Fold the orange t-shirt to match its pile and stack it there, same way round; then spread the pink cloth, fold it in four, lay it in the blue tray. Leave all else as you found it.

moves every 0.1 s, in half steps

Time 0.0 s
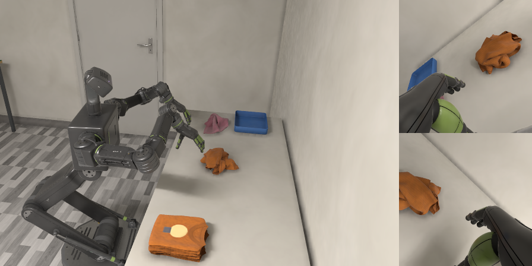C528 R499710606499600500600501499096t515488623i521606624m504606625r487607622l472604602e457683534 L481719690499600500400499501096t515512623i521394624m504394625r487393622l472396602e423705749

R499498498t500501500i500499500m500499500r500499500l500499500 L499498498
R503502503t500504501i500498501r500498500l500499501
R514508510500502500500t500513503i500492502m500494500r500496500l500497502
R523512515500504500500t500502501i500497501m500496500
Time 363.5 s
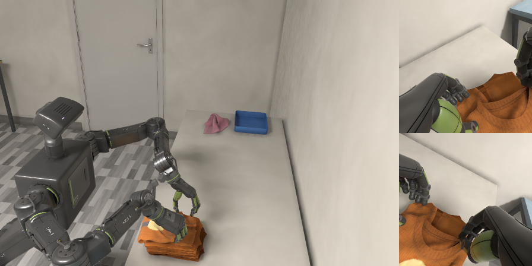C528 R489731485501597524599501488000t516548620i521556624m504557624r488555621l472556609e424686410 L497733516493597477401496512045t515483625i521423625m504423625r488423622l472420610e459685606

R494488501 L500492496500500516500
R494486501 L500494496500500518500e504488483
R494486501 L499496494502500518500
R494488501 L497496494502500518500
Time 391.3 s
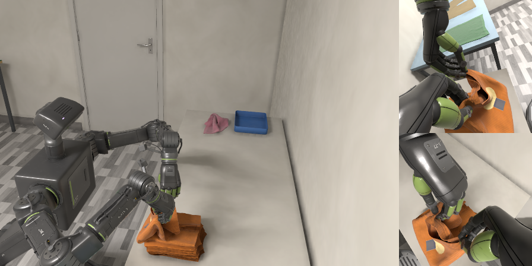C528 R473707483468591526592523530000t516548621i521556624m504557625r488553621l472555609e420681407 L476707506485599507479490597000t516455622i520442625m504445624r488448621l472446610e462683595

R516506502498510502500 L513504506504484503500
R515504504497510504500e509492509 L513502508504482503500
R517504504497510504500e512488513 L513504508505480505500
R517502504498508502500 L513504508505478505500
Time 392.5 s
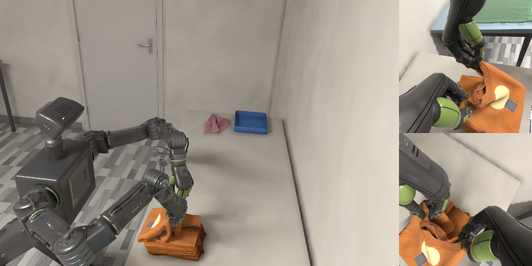C528 R485710485467590528594532509000t516548621i521556624m504557625r488553621l472555609e427678414 L486710511470595506441476577000t516455622i520442625m504445624r488448621l472446610e461680595

R511498505498506502500 L511498509504484503500
R508498503498506502500 L511498509502486504500
R506498503500506502500 L509498507502488504500
R504498503 L503498506
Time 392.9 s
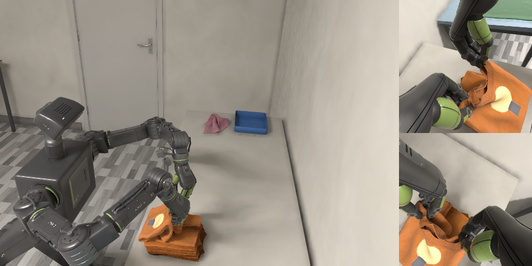C528 R487710486466590529594534505000t516548621i521556624m504557625r488553621l472555609e428678416 L488710512467594505434472570000t516455622i520442625m504445624r488448621l472446610e461679595

hold
hold
L498498500
hold
R498498500
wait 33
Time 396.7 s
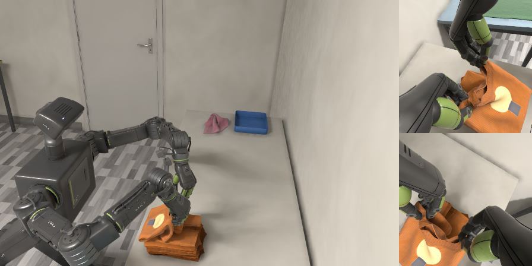C528 R487710486466590529594534505000t516548621i521556624m504557625r488553621l472555609e429678416 L488710512467594506434472570000t516455622i520442625m504445624r488448621l472446610e461679595

R502500502498500502500 L502500504500496502500
R506504503498502502500 L509504505500492504500
R510506503500502502500 L511506505503490506500e500494496
R512506501500504504500 L511506507503488506500
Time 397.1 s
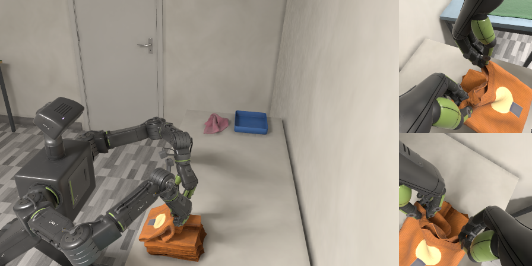C528 R489711486465589529594535504000t516548621i521556624m504557625r488553621l472555609e430678417 L490712513464593505432470566000t516455622i520442625m504445624r488448621l472446610e461679594

R512506501500504504500 L511506507503488506500
R512508502500504504500 L513508506503488506500
R513508504 L513508506503486506500
R512508502499502504500 L513508506503486506500
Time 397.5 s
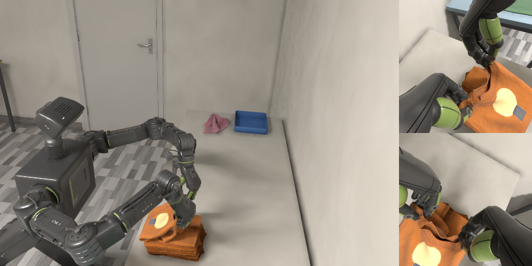C528 R491713486463588530593538502000t516548621i521556624m504557625r488553621l472555609e432679420 L492713514460591503428466560000t516455622i520442625m504445624r488448621l472446610e461679593

R512508502499504504500 L513508506503486508500
R514510502500504504500 L513510506503486508500
R514512502500504504500 L513510506503484508500
R512512502500506504500 L513510506503484508500
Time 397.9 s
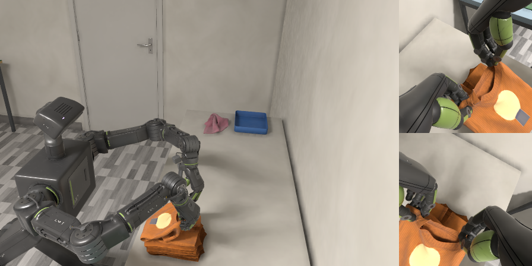C528 R495716486461587531591541499000t516548621i521556624m504557625r488553621l472555609e434680422 L496716515453588500423460549000t516455622i520442625m504445624r488448621l472446610e462680592

R512510502499506504500 L513512506503484508500
R514512502499504504500 L513512506505484507500
R514512500500504504500 L513512506505484507500
R512512501501504506500 L513512506503484508500
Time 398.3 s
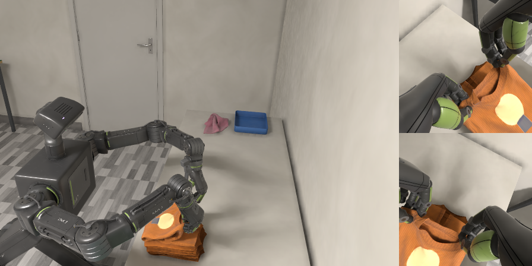C528 R498719487459585532589545496000t516548621i521556624m504557625r488553621l472555609e436681425 L499719516448585497420453538000t516455622i520442625m504445624r488448621l472446610e462681590

R512514502501504506500 L511512505503486508500
R512514502500504504500 L509512505503486506500
R510514501500502504500 L509514507501488506500
R510514501499502504500 L509514507501490508500
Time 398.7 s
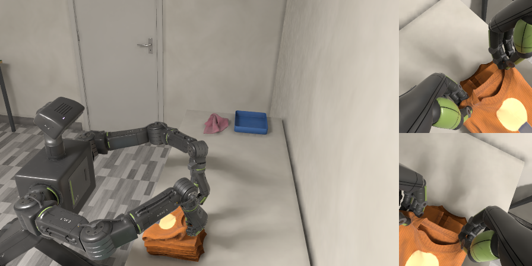C528 R501722487457584534588548494000t516548621i521556624m504557625r488553621l472555609e439683428 L501722517445583493419449530000t515455622i520442625m504445624r488448621l472446610e463683588

R510514503499502504500 L509514505501490508500
R510514503500502504500 L508514503501490506500
R508516501500502504500 L508514503501490506500
R508514501500502504500 L508514503501492506500
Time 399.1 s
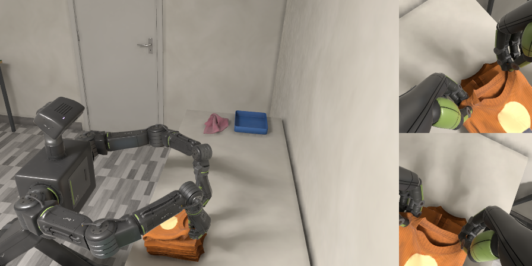C528 R504725487454582534586551493000t516548621i521556624m504557625r488553621l472555609e441684431 L504725518441580489420444523000t515455622i520442625m504445624r488448621l472446610e463685587

R508514501500502504500 L507514505503492506500
R508514501500502504500 L505514505503492506500
R506514501500502504500 L504512503501492506500
R506512501500502504500 L504512501501492506500
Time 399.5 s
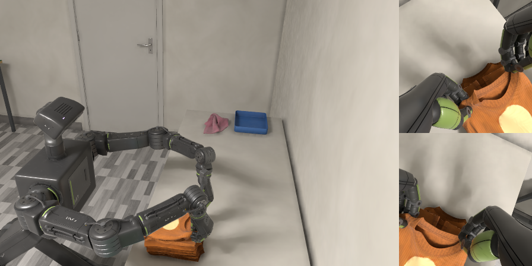C528 R506729487451580536583554492000t516548621i521556624m504557625r488553621l472555609e442686434 L506729518437577486422439517000t515455622i520442625m504445624r488448621l472446610e464686585

R506512499500502504500 L504512501500492504500
R504512500 L504512503500494504500
R502512502500502502500 L502510504500494504500
R502510502e507498511 L500508502500494504500
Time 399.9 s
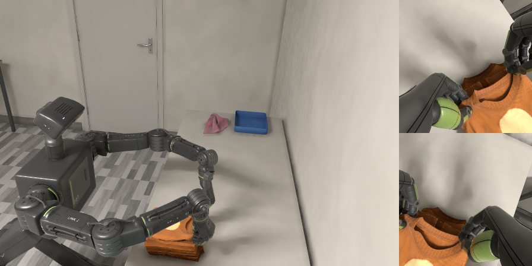C528 R507732487450578537582557491000t516548621i521556624m504557625r488553621l472555609e443688436 L507732518435574483424437513000t515455622i520442625m504445624r488448621l472446610e464688584

hold
R500496500500500500500
R498498500 L498498500
hold
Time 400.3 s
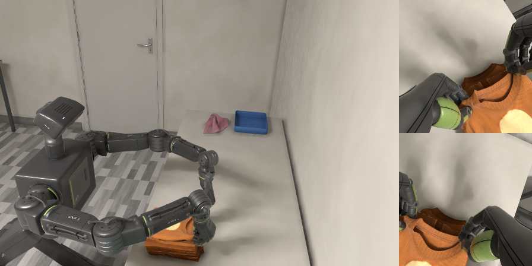C528 R508733487450578537582557491000t516548621i521556624m504557625r488553621l472555609e444687436 L507733518435574482424436511000t515455622i520442625m504445624r488448621l472446610e464688583

hold
hold
R498500498500500502500 L500500500
R500504498 L502502498500500502500
R504506500500500502500 L501504496
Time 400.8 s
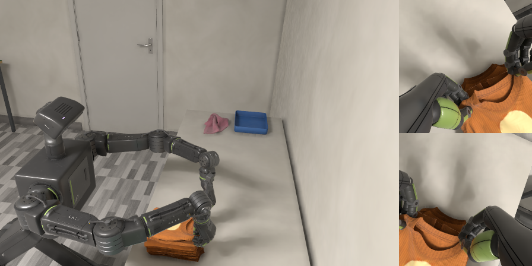C528 R508734487449578537581558491000t516548621i521556624m504557625r488553621l472555609e444688437 L507733518434573482425435511000t515455622i520442625m504445624r488448621l472446610e464689582

R504506498500500504500 L501504496500500502500
R504506498 L504504498
R504508500500500502500 L504506498500500502500
R504508498500502502500 L504506498
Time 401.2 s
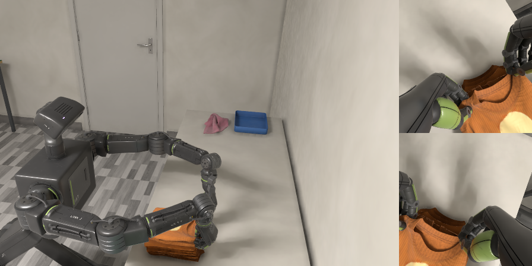C528 R510736486447576537579560491000t516548621i521556624m504557625r488553621l472555609e445689439 L509735517433572482426434511000t515455622i520442625m504445624r488448621l472446610e464690579

R504506498500500504500 L501504496500500502500
R502504498 L502504498
R500504500500500502500 L502502498
R500502500
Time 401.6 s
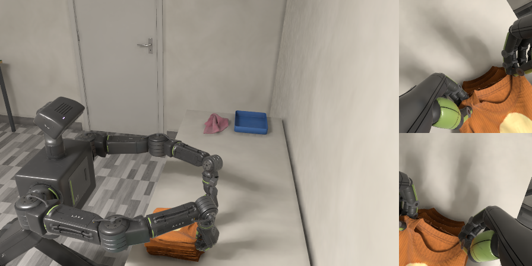C528 R510737486445575537578562491000t516548621i521556624m504557625r488553621l472555609e446690441 L510736516432572482426433511000t515455622i520442625m504445624r488448621l472446610e465690577

L498498500
hold
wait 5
R496494500 L494492501500500502500
R496490500t501505498i499494498m500498499r500502500l500501500 L492488501t501491496i500508497m500502499r500498500l500498500
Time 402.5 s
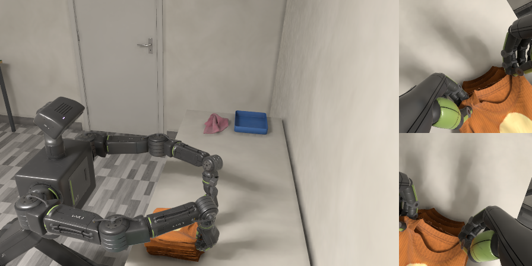C528 R510737486445575537578562491000t516548621i521556624m504557625r488553621l472555609e446690442 L509736516432571482427433511000t515455622i520442625m504445624r488448621l472446610e465690576

R498490500500500498500t500493502i499502500m500504500r500508501l500507501 L496490500500500498500t500503500i501500499m500496500r499492501l499492500
R500494500500500496500t499485504i500506501m500506501r500509500l499509500 L500494502499500494500t500512502i501496500m500493501r500492500l500491500
R504498500499500494500t499479504i500510501m500510501r500512500l500509500 L506498501499500494500t499518502i500491501m500489501r500488500l500489500
R510498499499500494500t500487502i500506501m500505500r500506500l501506500 L510498501499500494500t500514502i500493501m500494501r500493500
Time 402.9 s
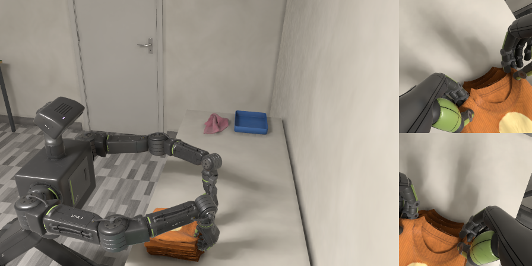C528 R511736486447576537579560491007t515538623i521560625m504561625r488561622l472562609e446689441 L510734517434573482425435511008t515462623i521440625m504439625r487441622l472438610e464689577

R514498498499500494500t500491500i500506500m500505500r500506500l501506500 L514500500499500492500t500509501i500494501m500495501r500493500l500493500
R516498500499500492500m500503500l500505500 L518500500499500492500i500497500m500497500r500496500
R514498500499500492500t500497500i500503500r500503500 L520498500499500492500r500497500
R514498498499500492500t500498500i500502500l500502500 L518498500499500490500t500501500r500498500l500498500
